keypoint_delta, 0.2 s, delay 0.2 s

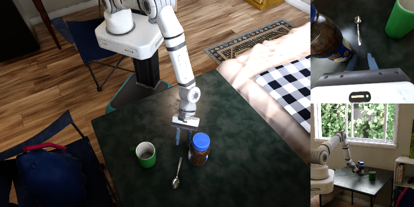R 67 879 441, -15 77 -62, -96 5 29, 32. Camera 1610, -5 80 60, 100 6 0

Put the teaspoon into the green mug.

R491496492509507507495506508
